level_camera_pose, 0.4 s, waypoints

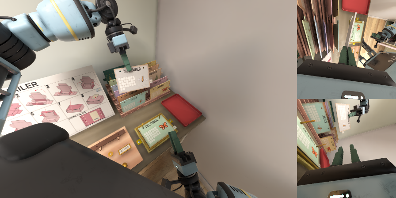R 95 383 165, -29 -36 89, 6 -93 -36, 22. L -90 232 406, 28 92 -28, 38 -38 -85, 3. Base. Head 22 47. Camera 515, 0 73 68, 100 0 0
R524596291471464589506407464022 L477558352528592472538462415003 B500500500 E500500

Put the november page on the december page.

R523585289487443581507418443022 L498562329532572439519432429000 E499500
